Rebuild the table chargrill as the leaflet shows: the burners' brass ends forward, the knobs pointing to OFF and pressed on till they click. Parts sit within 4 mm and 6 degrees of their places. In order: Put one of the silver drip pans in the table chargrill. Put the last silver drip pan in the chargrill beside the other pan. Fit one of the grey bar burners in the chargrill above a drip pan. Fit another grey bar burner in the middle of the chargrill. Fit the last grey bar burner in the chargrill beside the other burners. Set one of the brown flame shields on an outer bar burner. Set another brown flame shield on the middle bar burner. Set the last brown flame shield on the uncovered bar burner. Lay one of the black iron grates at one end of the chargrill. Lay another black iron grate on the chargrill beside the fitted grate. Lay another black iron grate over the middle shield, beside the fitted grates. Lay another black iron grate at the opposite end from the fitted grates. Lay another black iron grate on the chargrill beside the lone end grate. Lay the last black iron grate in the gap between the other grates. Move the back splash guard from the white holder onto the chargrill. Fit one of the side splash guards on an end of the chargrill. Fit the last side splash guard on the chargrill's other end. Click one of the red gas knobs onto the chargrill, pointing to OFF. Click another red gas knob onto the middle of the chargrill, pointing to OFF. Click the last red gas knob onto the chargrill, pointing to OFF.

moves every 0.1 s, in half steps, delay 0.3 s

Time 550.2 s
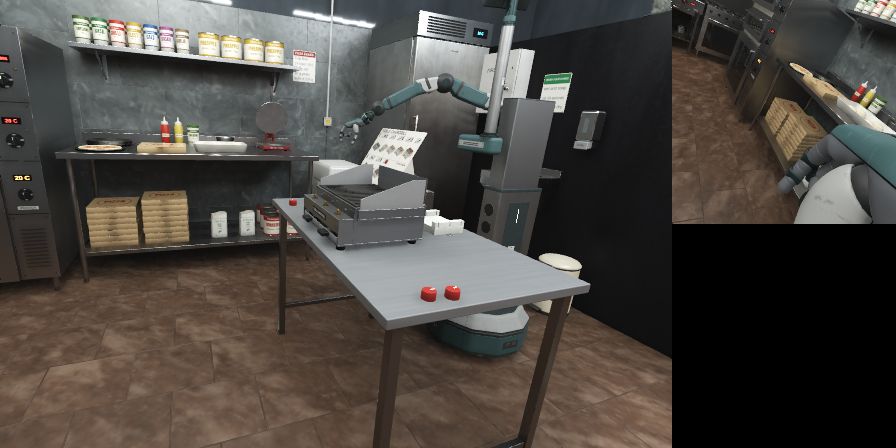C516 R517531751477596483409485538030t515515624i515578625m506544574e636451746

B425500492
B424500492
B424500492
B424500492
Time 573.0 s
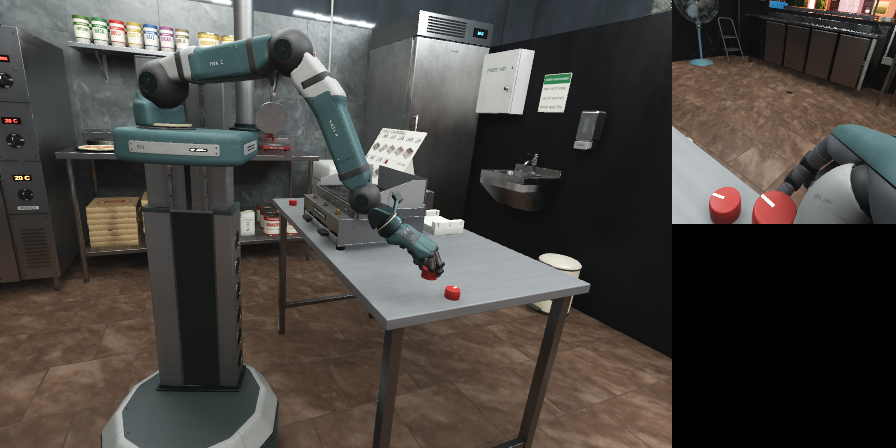C516 R560582450543584534562500422018t515524624i514570625m506545563e472465465

R449416470500508502500
R443418474500508500500
R438422477500508500500
R442430480500508502500
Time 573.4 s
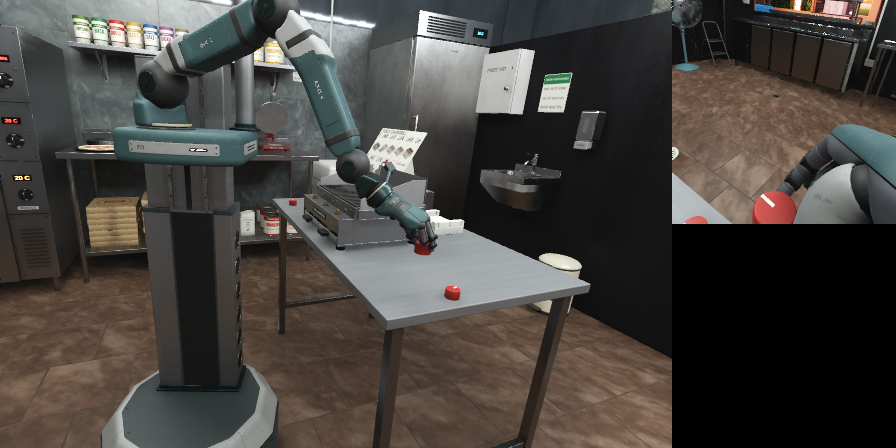C516 R551563442545583531557499418018t515524624i514570625m506545563e464447463

R449440484500506502500
R461456488500506500500t501528490
R473470491
R487484495
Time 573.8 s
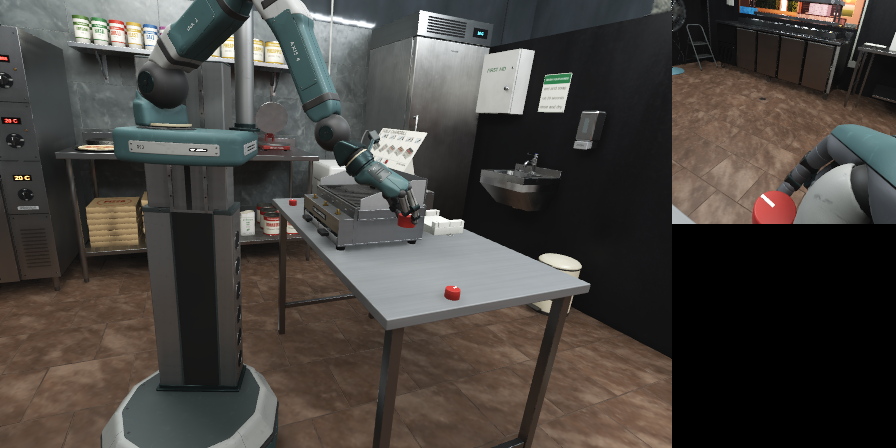C516 R538547437547583529553499415018t515524624i514570625m506545563e452431463

hold
hold
R500500500
hold
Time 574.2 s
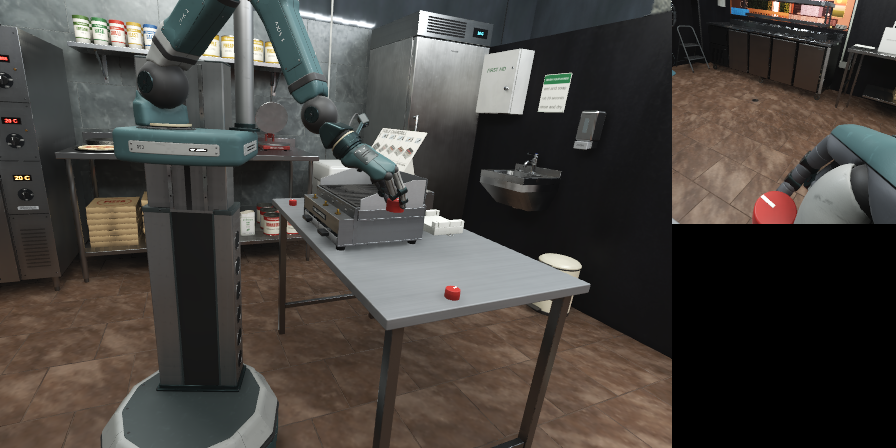C516 R532540435548583527550499413018t514524624i514570625m506545563e446424463

B494500504
B483500510
B470500518
B459499525
R500498504 B450499531
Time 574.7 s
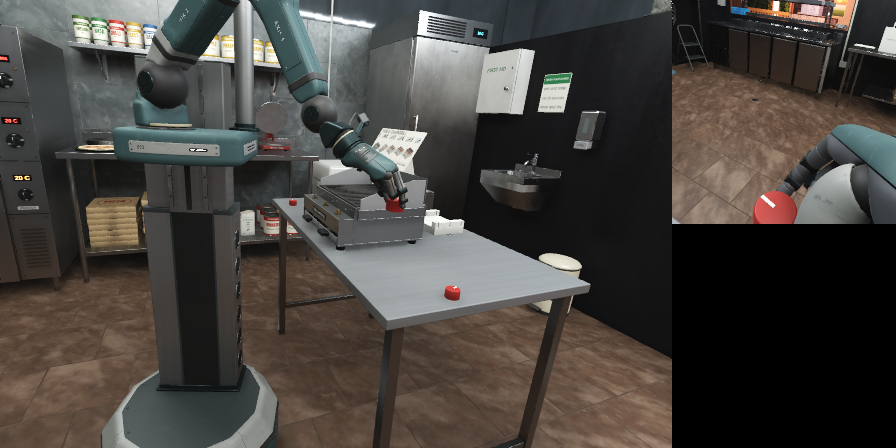C516 R532540435548583527550499414018t514524624i514570625m506545563e446424464

B443498533
B437498536
B435498538
B435498538
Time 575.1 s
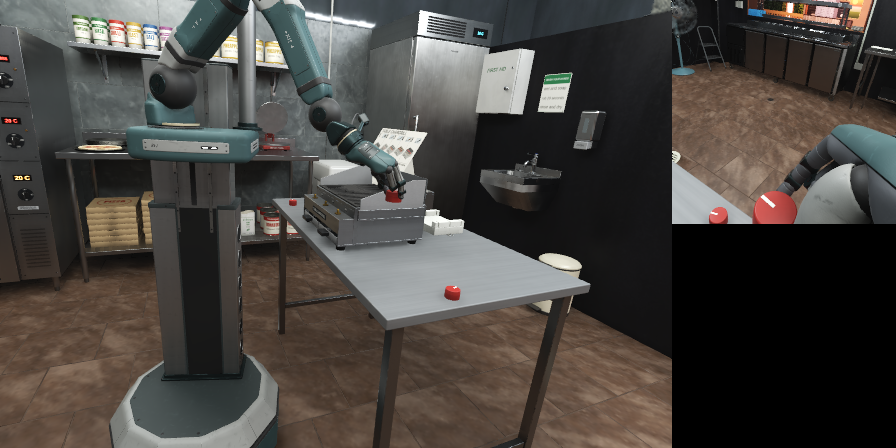C516 R535540462546583531556499417018t514524624i514570625m506545563e447424484

B438498536
B444498532
B451498529
B460499523
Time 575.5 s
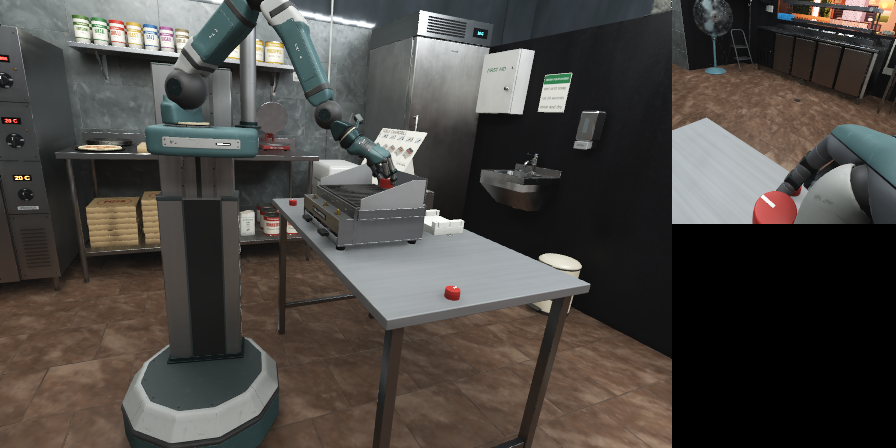C516 R536540506542583535565499424018t514524624i514570625m506545563e446424518

B470499515
R498500496 B483499509
hold
hold
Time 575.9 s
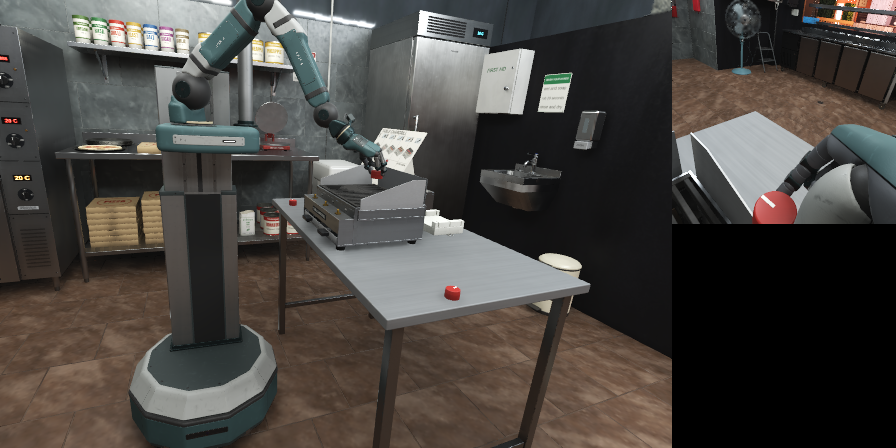C516 R533539540539584539572499430018t514524624i514570625m506545563e442424544

hold
hold
hold
hold
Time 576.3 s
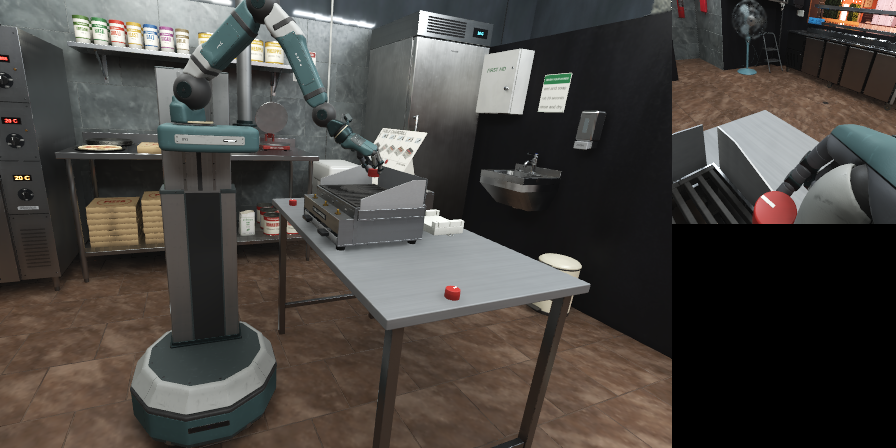C516 R532540546538583540573499431018t514524624i514570625m506545563e441424549

hold
R500500500
hold
hold
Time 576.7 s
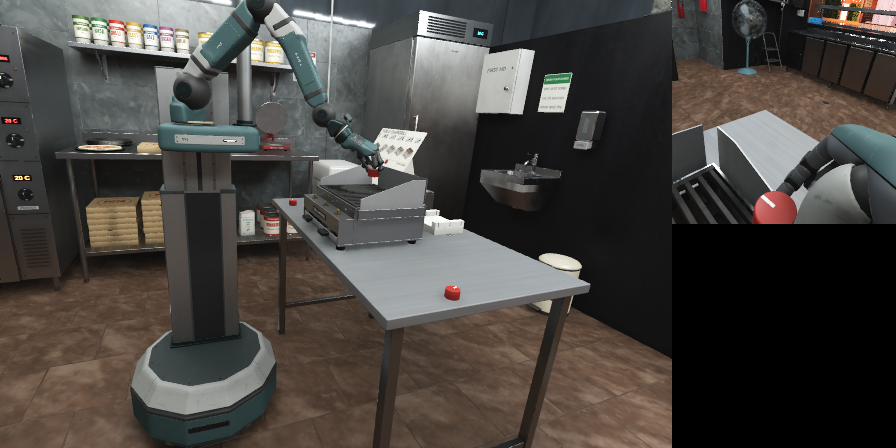C516 R532540546538583540573499431018t514524624i514570625m506545563e441424549

R482512498 B500500500
R460526496500502500500
R442538494500504498500
R430548492502504498500
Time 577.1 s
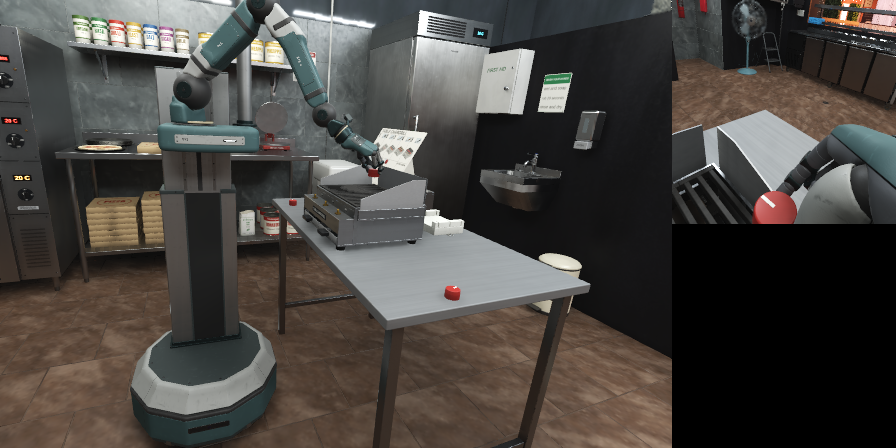C516 R532540546538583540573499431018t514524624i514570625m506545563e441424549

R420554493502506500500
R418558493502506500500
R428558492
R446556494500504500500
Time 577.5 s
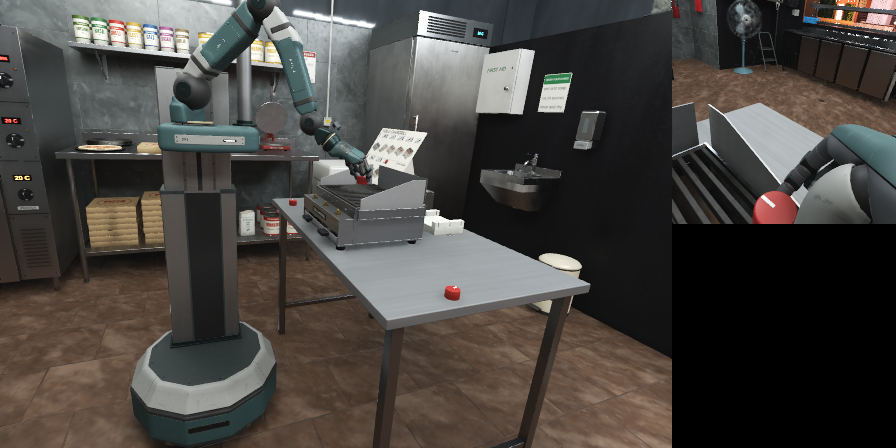C516 R521547545540583539571499430018t514524624i514570625m506545563e442425548

R470550497
R488538499
R496520500
R498506500
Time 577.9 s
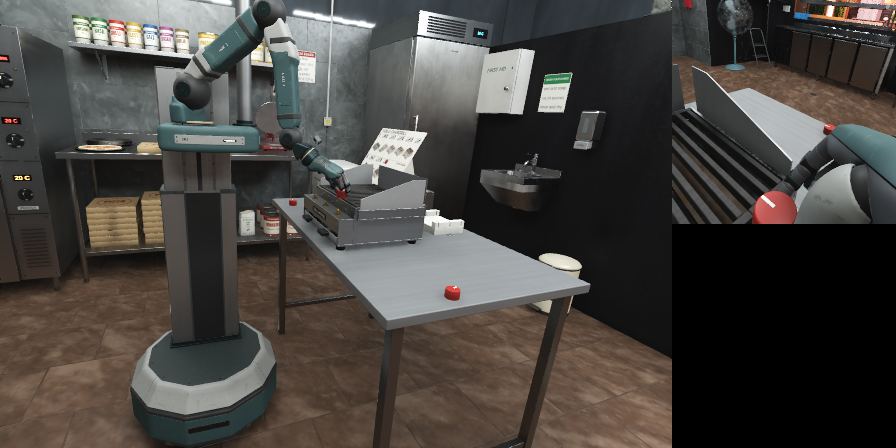C516 R506560543541583538568499427018t514524624i514570625m506545563e448431545

hold
hold
R500506498
R500514498500502498500
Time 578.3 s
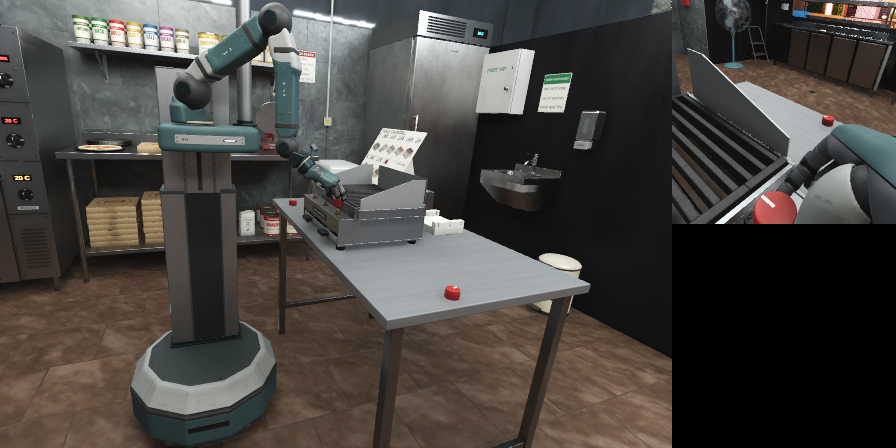C516 R505565543542583538568499427018t514524624i514570625m506545563e451436544

R500516498
R500514500
R500512500
R500510500
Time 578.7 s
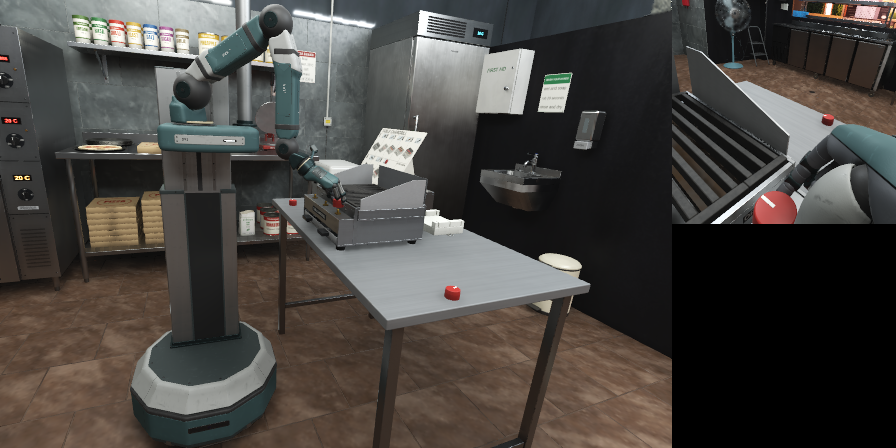C516 R505566543542582538568499426018t514524624i514570625m506545563e452438544

hold
hold
hold
R498510500
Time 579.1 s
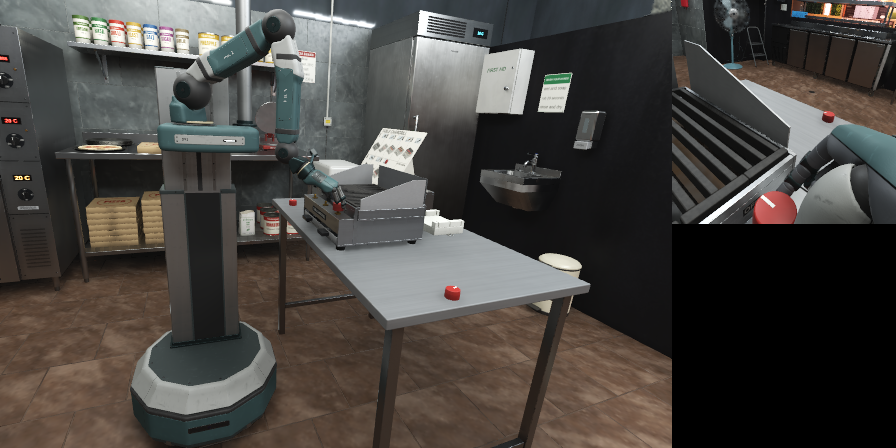C516 R505569543542582538568499426018t514524624i514569625m506545563e454440544

R498518500
R500518500
R500514500
R500516500
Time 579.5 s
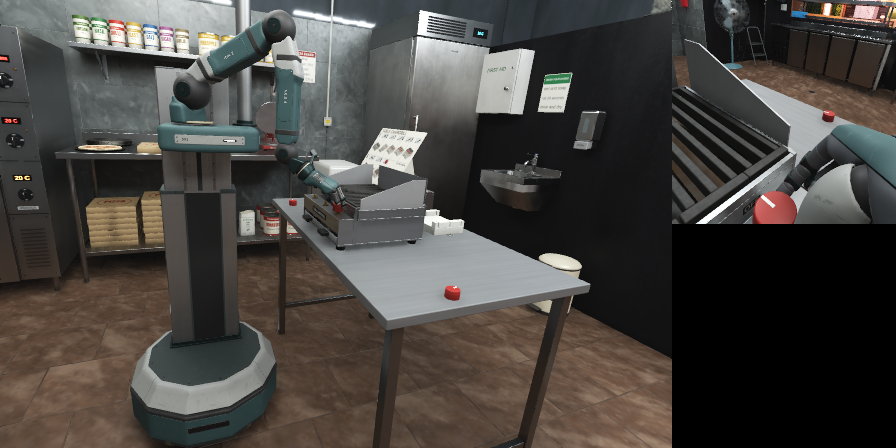C516 R505570543542582538568499426018t514524624i514570625m506545563e454441544

R500522500
R500526500t502529491
R500526500
hold
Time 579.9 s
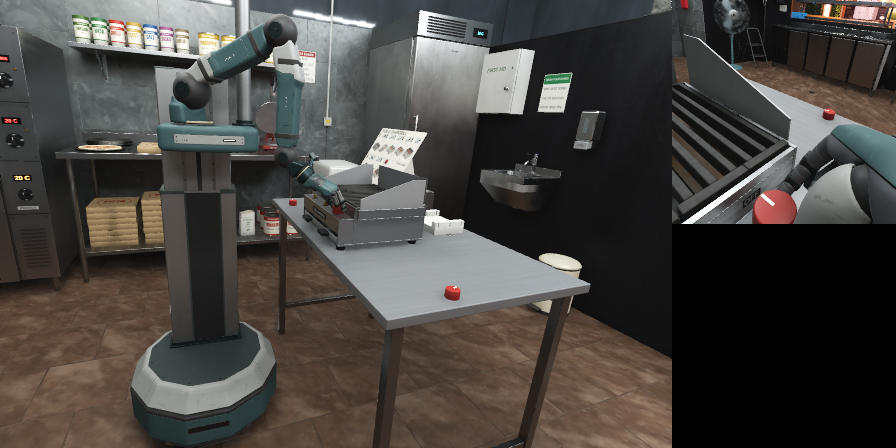C516 R505572543543582538568498426018t516524624i514570625m506545563e456443543

R500516500
hold
R500516500
hold
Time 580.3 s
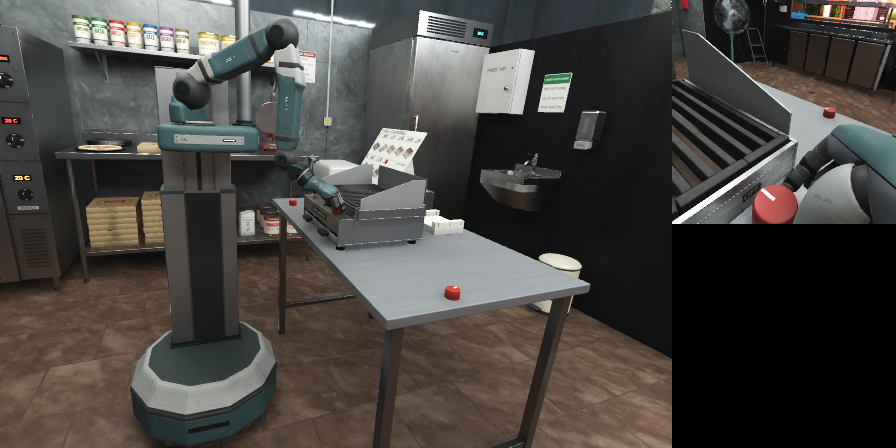C516 R505574543543582538568498426017t517525624i515568624m506545563e457445543

R500510500
R500502500
R500496500
R500492500
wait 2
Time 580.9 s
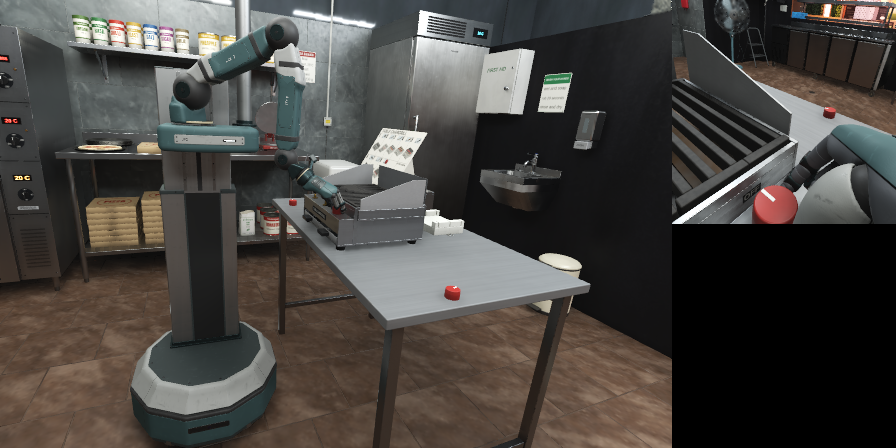C516 R505574543543582538568498426017t516525624i515568624m506545563e457445543

R500496500
R500498500t503522494i504480494
R500500500t501508499i501493499
Rt500499500i500501500
Rt499497500i499503500
Rt500496500i500505500
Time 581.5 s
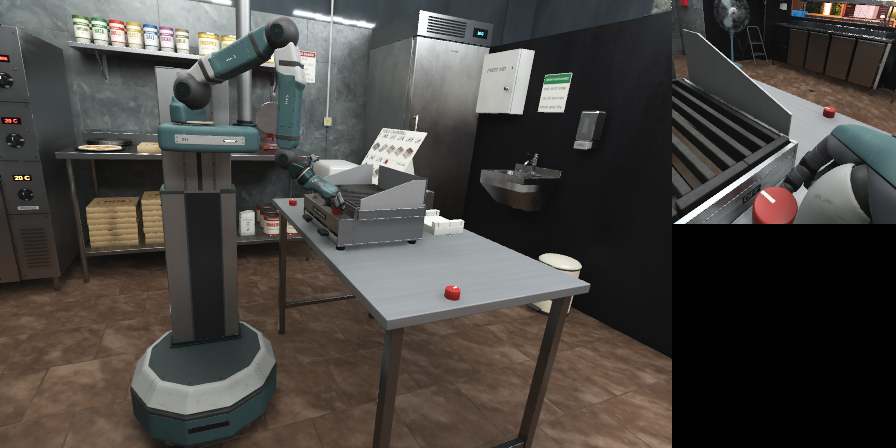C516 R505573543543582538568499426018t516524624i515568625m506545563e456444543

Rt500496499i500506500m500499505
Rt500497500i500504501m500500506
Rt500499500i500502500m500500506
Rm500500506
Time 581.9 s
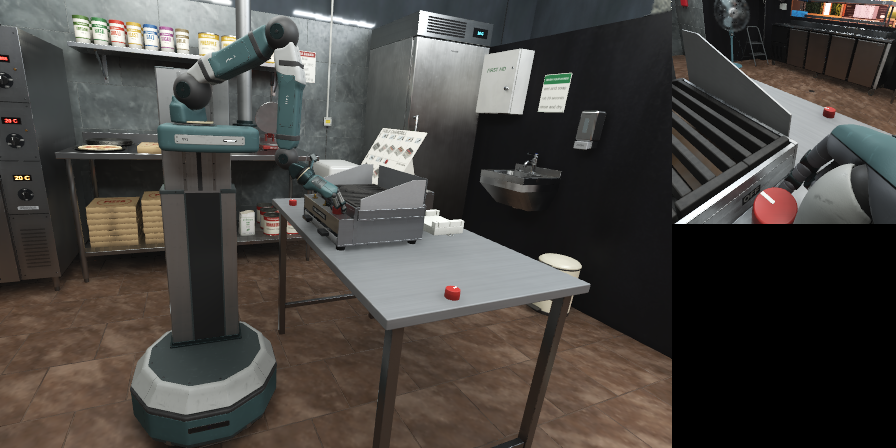C516 R505573543543582538567499426024t515520624i515572625m506545563e456444543

Rm500499505
Rm500499504
hold
hold
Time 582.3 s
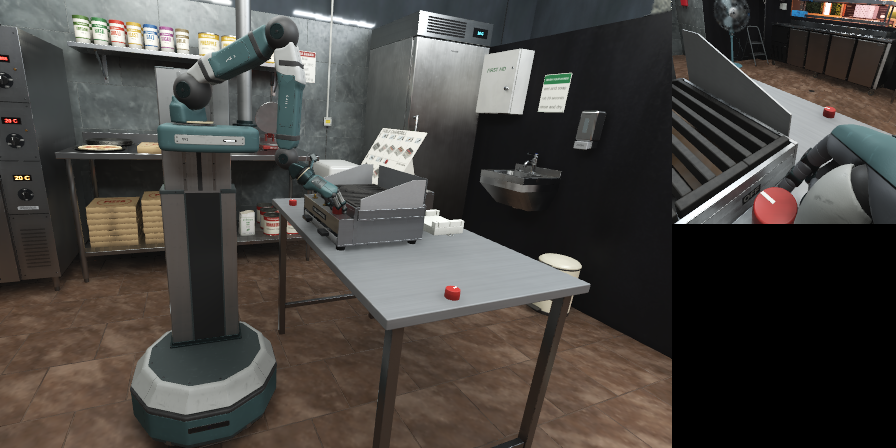C516 R505573543542582538568499426027t515518624i515575625m506544571e456444543

R500480500
R500456500
R498438500
R498434496i500501500
R507454469498504504500
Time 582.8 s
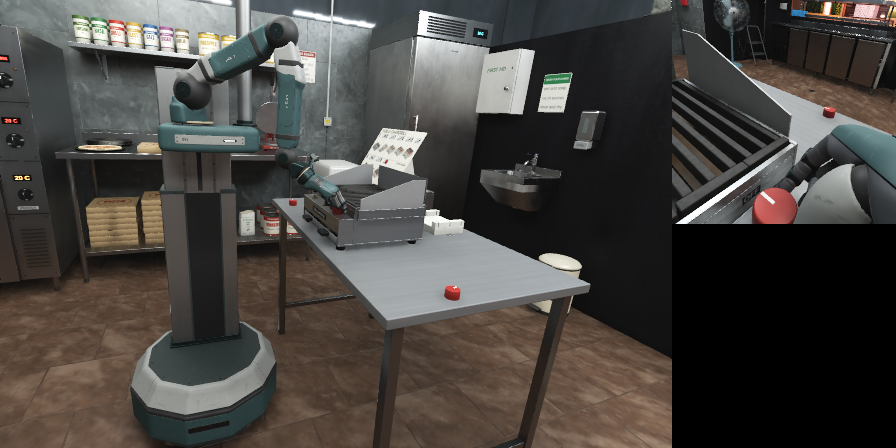C516 R505572543542582538568499426026t515518624i515576625m506543574e455443543

R515484439495508506500t500499500
R521510420493508507500
R522526412493508509500t500498500i500502500
R518536411493510509500
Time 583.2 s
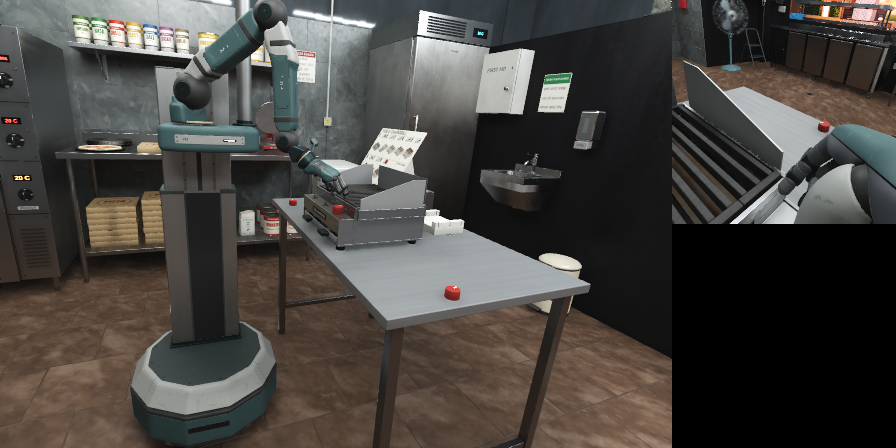C516 R505560540542583536567499425027t515518624i515576625m506543574e447431543

R516542413493508509500t500498500
R513554419495508508500
R510564429495506508500
R504568444495504506500
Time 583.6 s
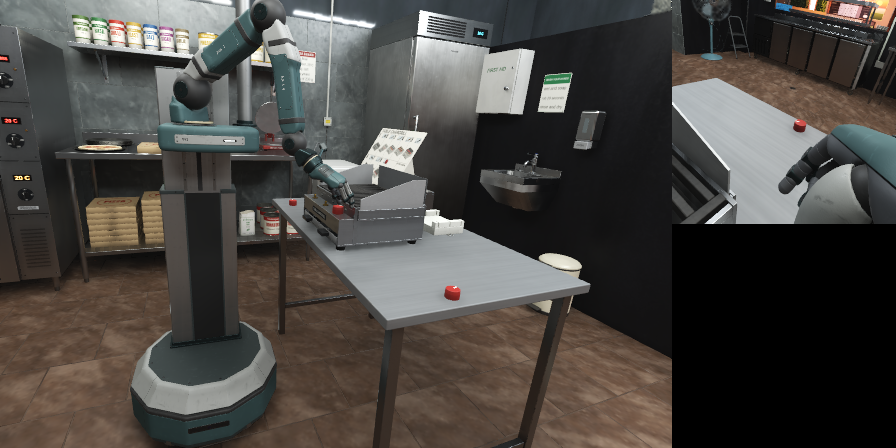C516 R510564523539587530562499421029t515516624i515578625m506543574e448435535

R501562458498504504500
R499548468498504502500
R498534478
R498516486
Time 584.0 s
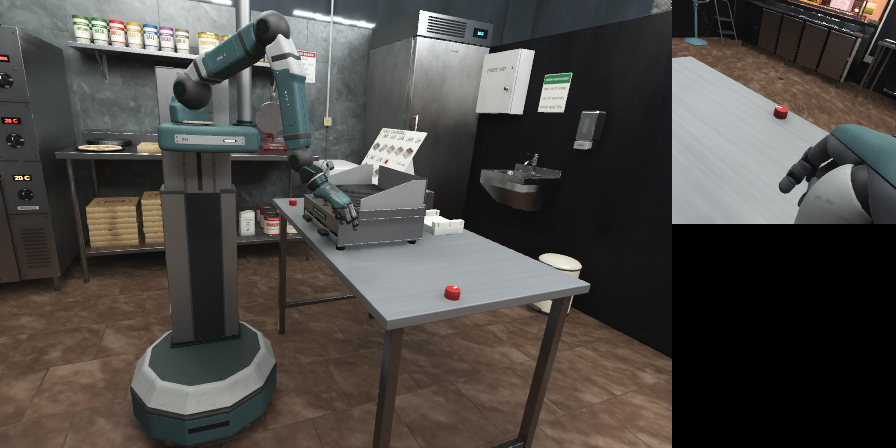C516 R512578508535590526558500419030t515515624i515578625m506543574e452447526

R499504494
hold
hold
B502500501
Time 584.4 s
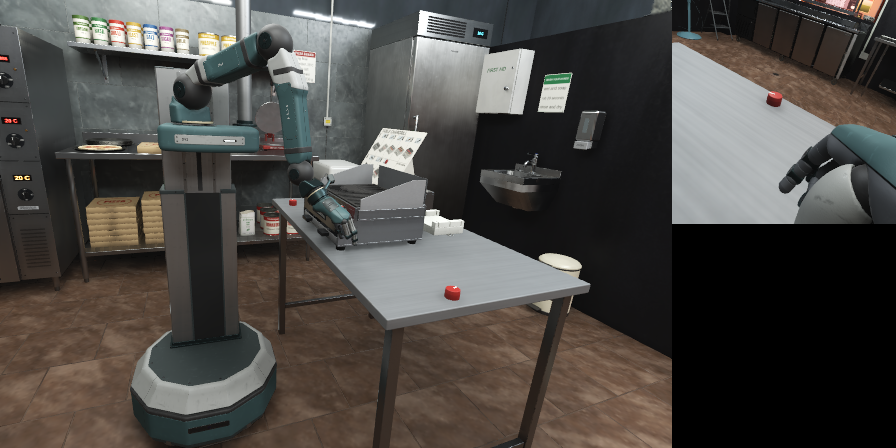C516 R512585503535591524557500418030t515515624i515578625m506543574e454454523

B509500504
B518500508
B528500513
B536501518
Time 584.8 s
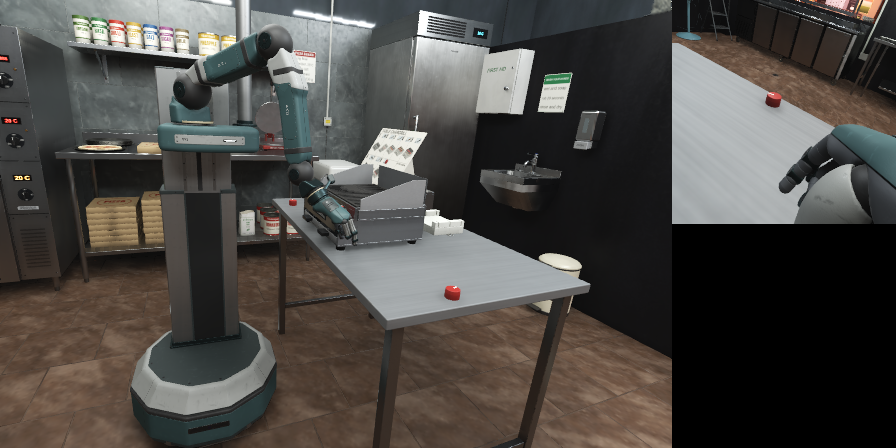C516 R513585503535591524557500418030t515515624i515578625m506543574e455454522

B544501522
R500500502 B552501523
B558501525
B563502529
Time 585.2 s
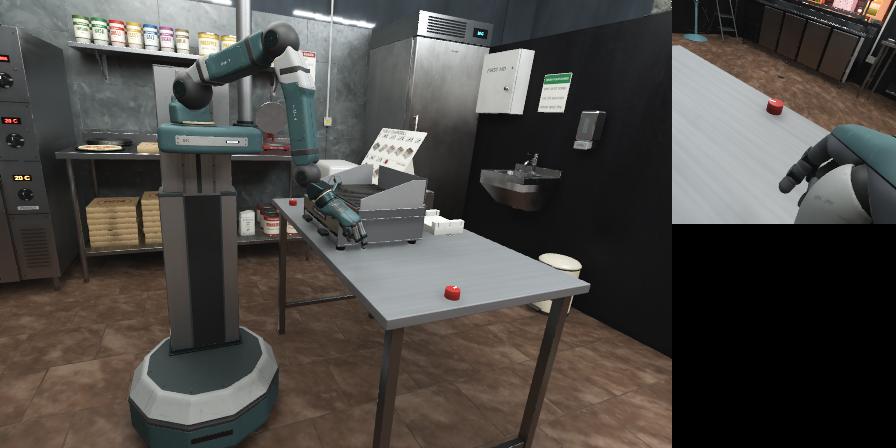C516 R520585496534591525561500420030t515515624i515578625m506543574e460454514

B567502531
B569502530
B570502531
B569502531
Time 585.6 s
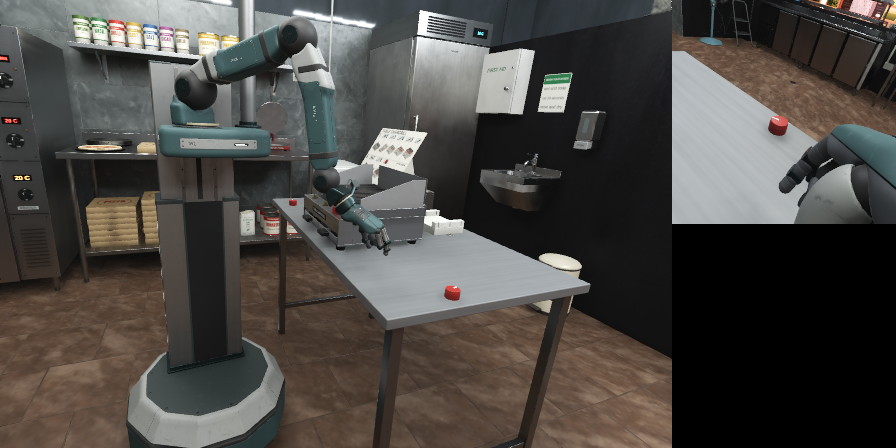C516 R535585484532591528567500426030t515515624i515578625m506543574e473454498

B567502530
B564502528
B560502526
R500500500 B554501523
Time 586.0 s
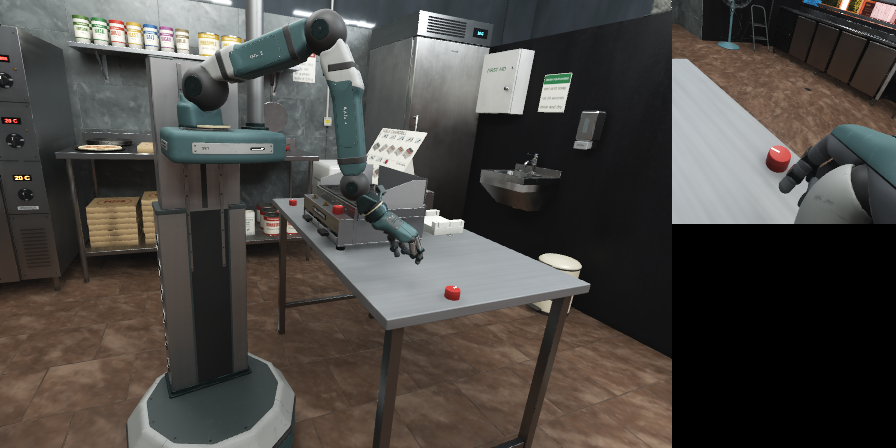C516 R553585471529591531573500432030t515515624i515578625m506543574e490454480

B547501520
B539501518
R498498500 B531501514
B521501509
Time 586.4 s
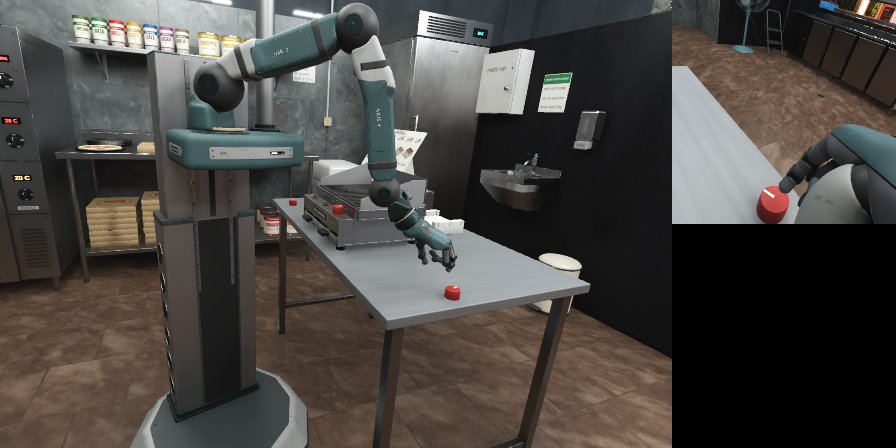C516 R570586462526591533578500438030t515515624i515578625m506543574e507454465

B512501504
hold
hold
hold
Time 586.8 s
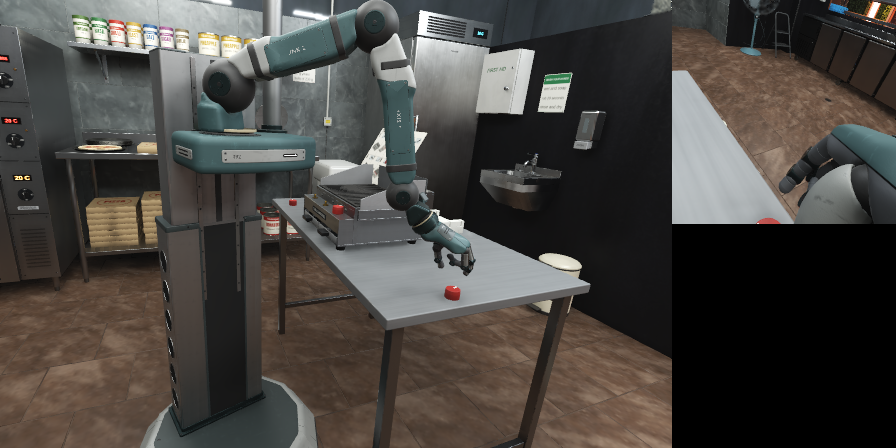C516 R578586458525591534581500441030t515515624i515578625m506543574e516454458

hold
hold
R503504494 B500500500
R507508491498500502500
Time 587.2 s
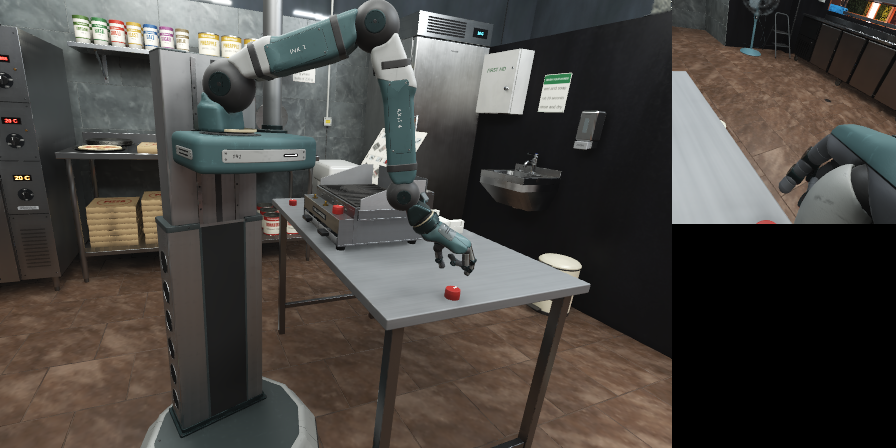C516 R578585458525591534581500441030t515515624i515578625m506543574e517454457

R505506490
R500502496
hold
hold
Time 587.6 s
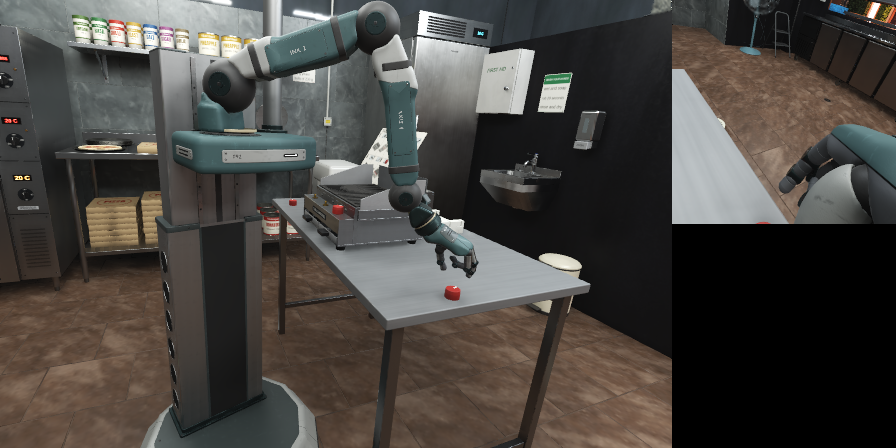C516 R579586456524591533581500441030t515515624i515578625m506543574e517455456

R500506500496496502500
R502514500491490505500
R502522502489486507500
R502526504487484509500
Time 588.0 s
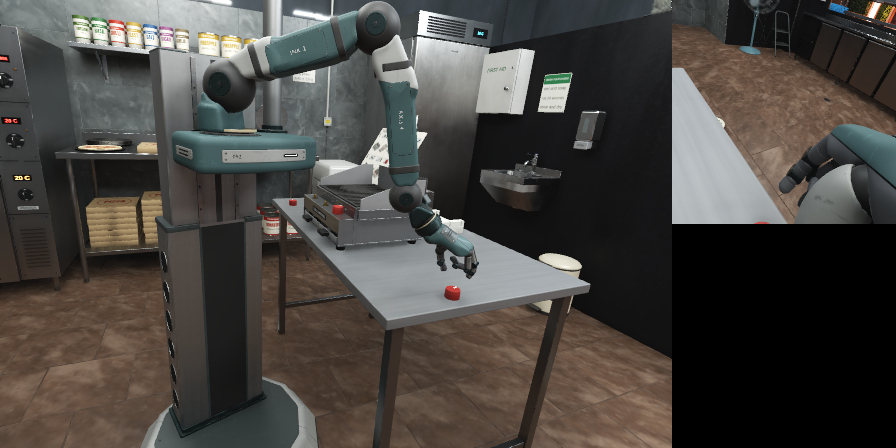C516 R579587456524591533581500441030t515515624i515578625m506543574e517455456

R500538502491488507500
R500546500496494504500
R500542500
R500530500
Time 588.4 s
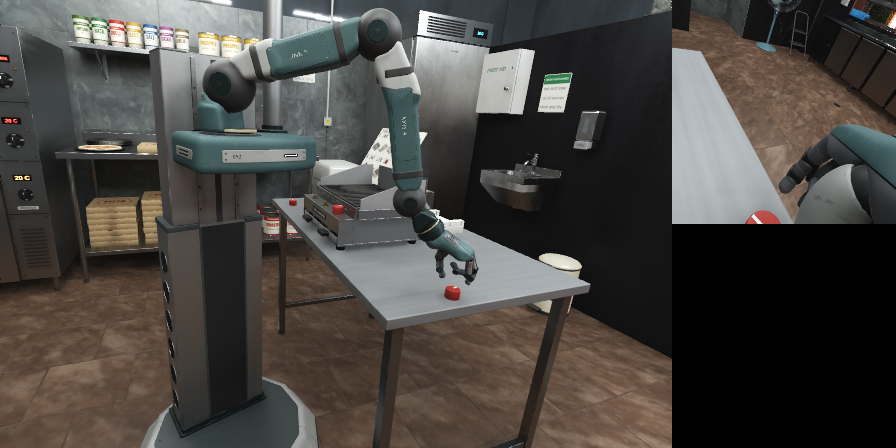C516 R579592456516595528587500450030t515515624i515578625m506543574e518458456

R498514500
R498504500
hold
Rt500505500i500495500
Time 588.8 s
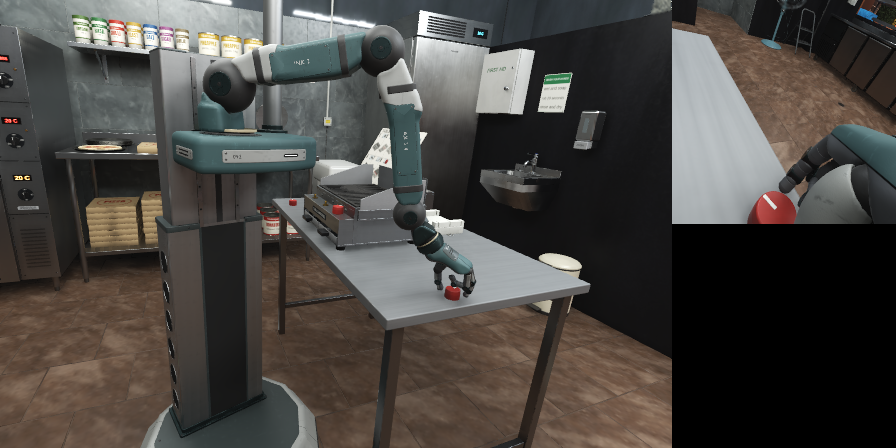C516 R579600456515595527587500451030t515515624i515578625m506543574e521466456

hold
Rt500505500
Rt500504500i500496500
Rt500504500i500496500
Rt500504500i500496500
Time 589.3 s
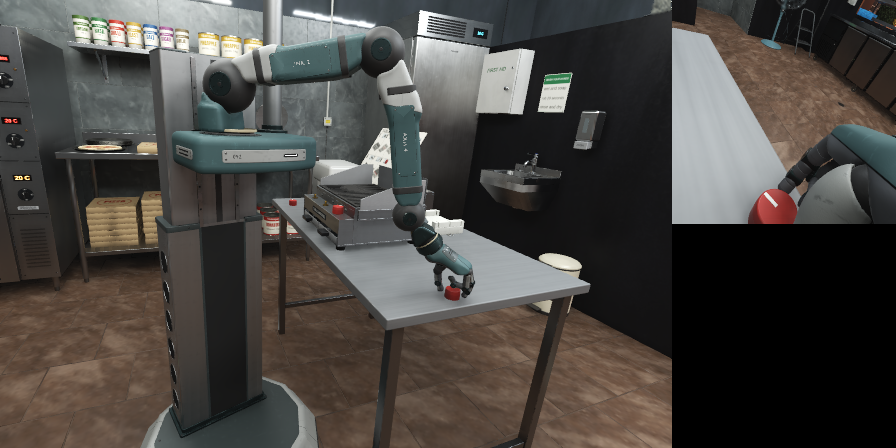C516 R579600456515595527587500451025t515518624i515575625m506543574e521466456

Rt500501500i501500500
Rt501511498i502490498m500500499
Rt502522494i503479494m500500497
Rt502529491i503472491
Rm500500497
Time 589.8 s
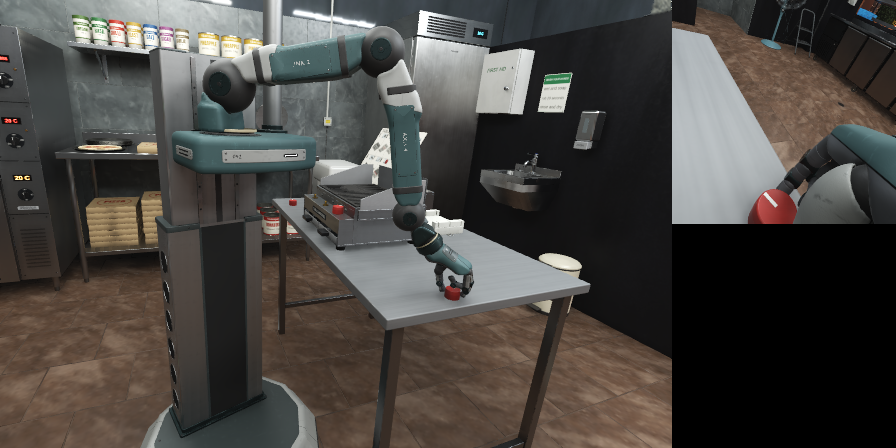C516 R579600456515595527587500451021t515522625i515572625m506543574e521466456

Rt503529490i504471490m500500497
Rt503529490i505472491m500500497
Rm500500497
Rm500500497
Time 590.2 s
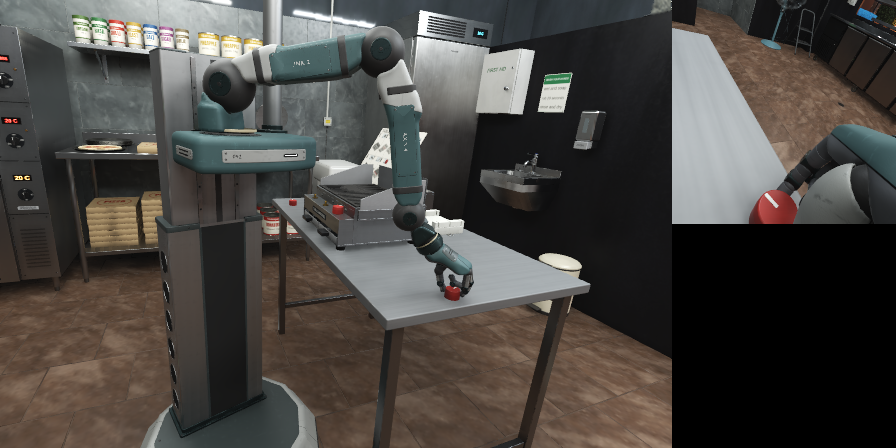C516 R579600456515595527587500451017t515524624i515570625m506543570e521466456

hold
Ri501471490m500500497
R500498500
R500478500
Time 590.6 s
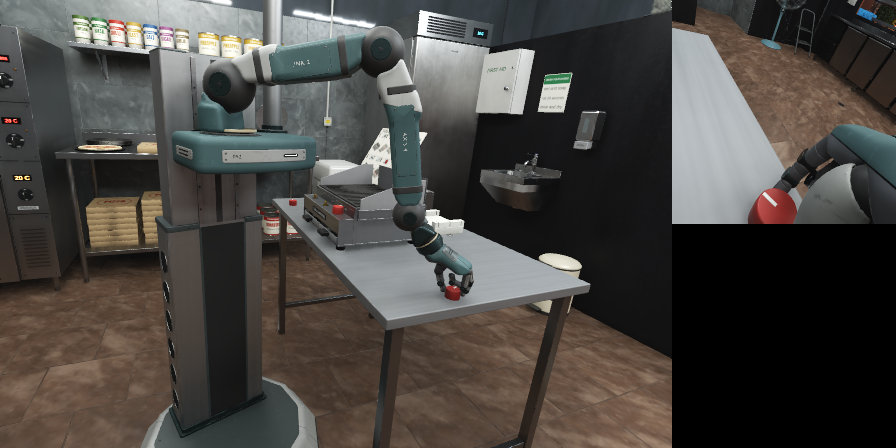C516 R579600456515595527587500451017t515525624i518570625m506544567e521466456

R502456500m500501498
R506432499
R516416500500498500500
R530408501
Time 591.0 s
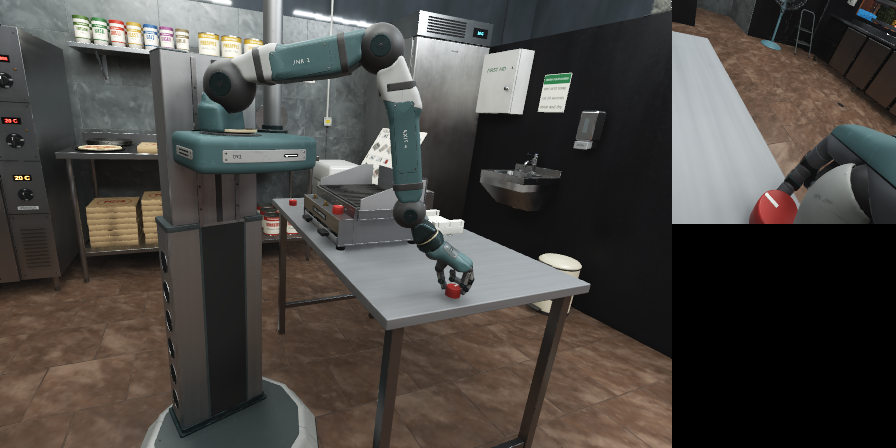C516 R579597456515595527587500451017t515525624i514570625m506544564e520464456

R542408501
R548408501500498500500
R550406501
R550406501
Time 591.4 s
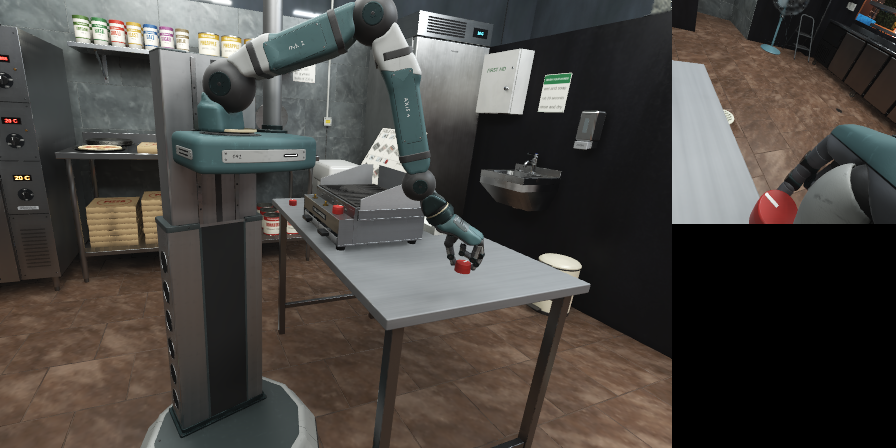C516 R584579456515595527588500452017t515525624i514570625m506545563e515451457

R548408499
R544416499500498500500
R538428500
R528444501
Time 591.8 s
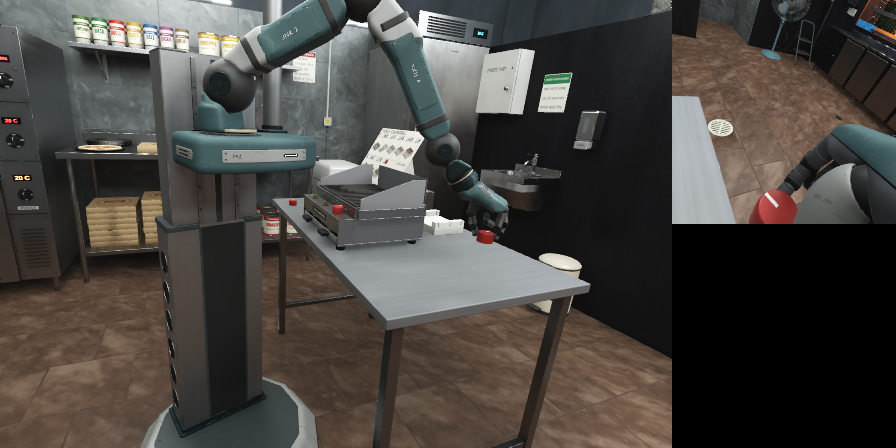C516 R594559457515595527588500453017t515525624i514570625m506545563e509440458

R520460500
R510480501
hold
hold
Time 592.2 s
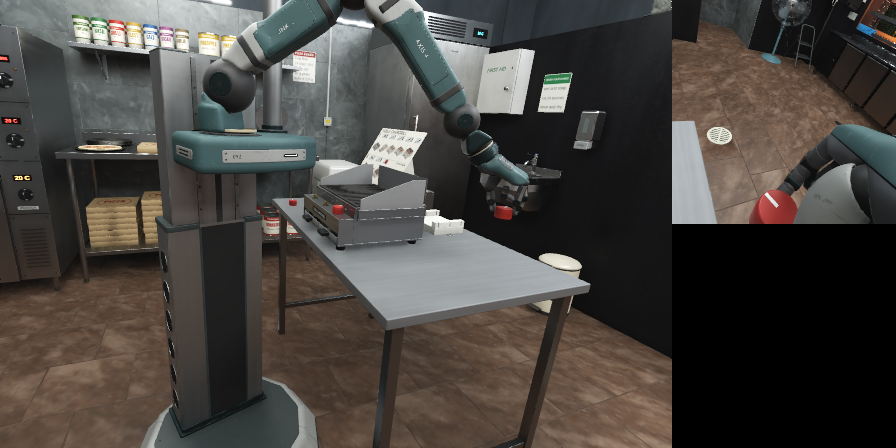C516 R602545457514595527588500453017t515525624i514570625m506545563e505434459

hold
B499500499
B495500498
B489500496
B483500494
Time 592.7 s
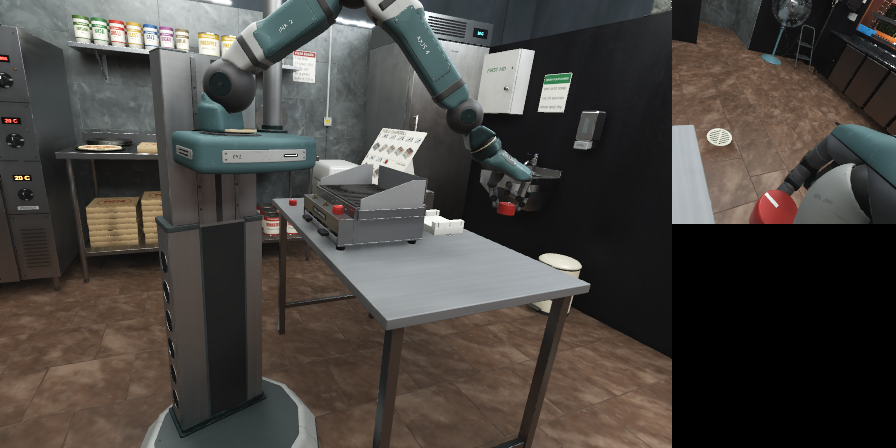C516 R603543457514595527588500453017t515525624i514570625m506545563e505433459

B477500492
B471500490
B466500488
B461500486
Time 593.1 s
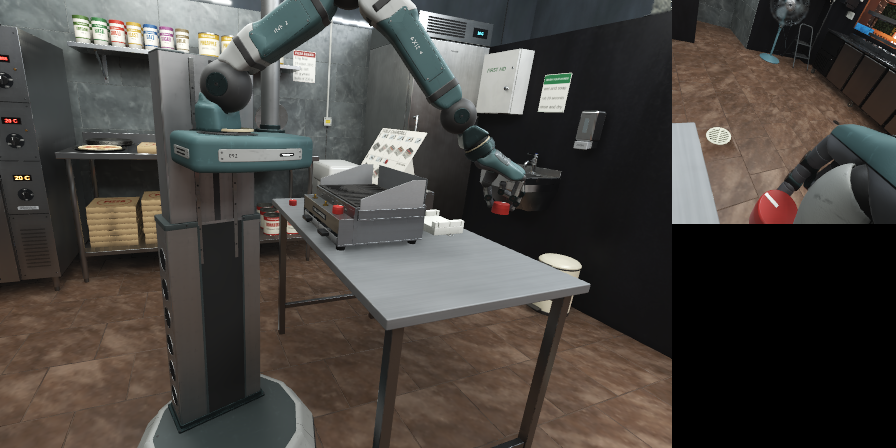C516 R599543458515595527588500452017t515525624i514570625m506545563e502433462

B456501484
B451501482
B446501481
B442501480
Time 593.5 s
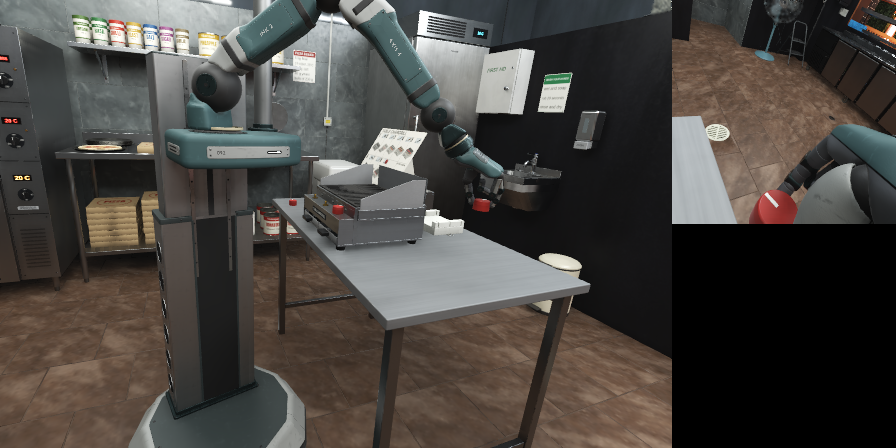C516 R589543464516595526586500449017t515525624i514570625m506545563e493433471

R498498498 B439501478
Rt502528491i505471490 B437501477
R500500498 B433501476
B431502475
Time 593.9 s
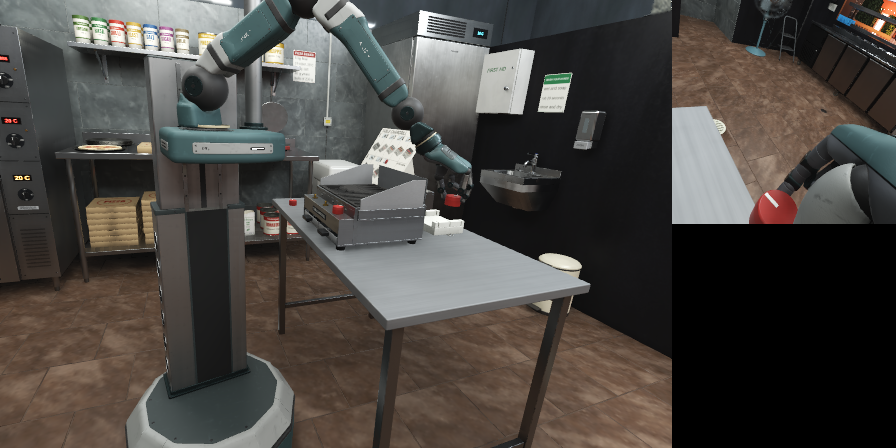C516 R573543474517595525583500444017t515525624i514570625m506545563e479433485

B429502473
B427502474
B426502475
B425502474
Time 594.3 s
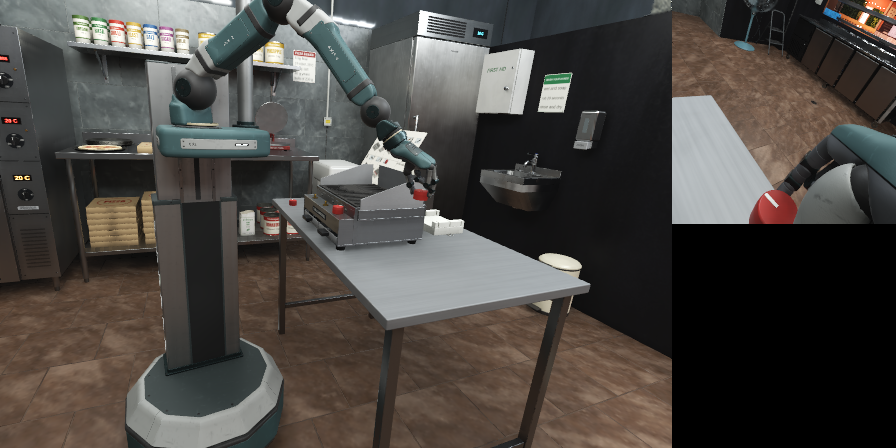C516 R555543486519595524578500437018t515525624i514570625m506545563e462433505

B426502474
B427502474
B427502474
B429502475
